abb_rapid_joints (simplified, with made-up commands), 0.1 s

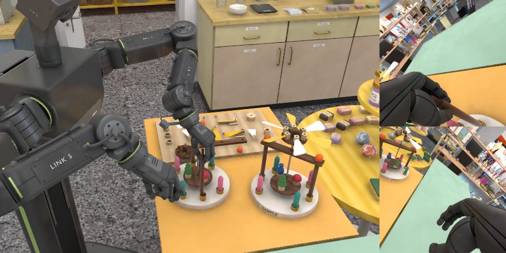R joints 113 75 -96 129 78 -73 48, 454 -251 334, 0 0 -100, 99 17 0, 30, tips 12 18 104, 20 61 105, 6 60 105, -8 34 55, -18 33 50. L joints 101 40 -113 125 47 -61 81, 472 65 197, 4 -1 -100, -94 34 -4, 5, tips 12 -30 104, 19 -50 106, 5 -46 104, -9 -36 47, -18 -35 42. Torso joints 781. Base. Camera 668 -802 909, -22 80 -56, 97 26 -1
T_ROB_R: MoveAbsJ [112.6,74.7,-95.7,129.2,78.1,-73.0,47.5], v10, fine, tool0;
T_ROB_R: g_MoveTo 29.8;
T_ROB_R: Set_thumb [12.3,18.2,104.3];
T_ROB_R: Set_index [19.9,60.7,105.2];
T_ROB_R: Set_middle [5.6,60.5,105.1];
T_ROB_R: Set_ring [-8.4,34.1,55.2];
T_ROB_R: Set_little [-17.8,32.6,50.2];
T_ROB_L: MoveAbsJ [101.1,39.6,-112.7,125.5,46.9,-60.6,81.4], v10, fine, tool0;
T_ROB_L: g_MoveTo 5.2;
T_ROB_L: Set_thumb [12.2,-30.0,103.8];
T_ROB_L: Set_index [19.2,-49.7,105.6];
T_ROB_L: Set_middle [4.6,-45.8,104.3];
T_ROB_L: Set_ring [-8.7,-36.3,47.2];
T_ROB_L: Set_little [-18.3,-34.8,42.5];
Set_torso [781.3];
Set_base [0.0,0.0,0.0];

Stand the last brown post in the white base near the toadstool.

T_ROB_R: g_MoveTo 30.0;
T_ROB_R: Set_thumb [12.4,18.0,104.3];
T_ROB_R: Set_index [20.0,60.2,105.0];
T_ROB_R: Set_middle [5.6,60.2,105.1];
T_ROB_R: Set_ring [-8.7,34.0,54.5];
T_ROB_R: Set_little [-17.3,32.7,49.6];
T_ROB_L: MoveAbsJ [100.4,39.6,-113.1,124.7,46.6,-59.8,81.2], v40, fine, tool0;
T_ROB_L: g_MoveTo 0.0;
T_ROB_L: Set_thumb [15.3,-43.2,99.5];
T_ROB_L: Set_index [17.3,-38.0,100.9];
T_ROB_L: Set_middle [4.6,-43.5,103.2];
T_ROB_L: Set_ring [-8.8,-36.5,47.2];
T_ROB_L: Set_little [-17.7,-34.0,43.0];
Set_base [-0.1,0.1,0.0];
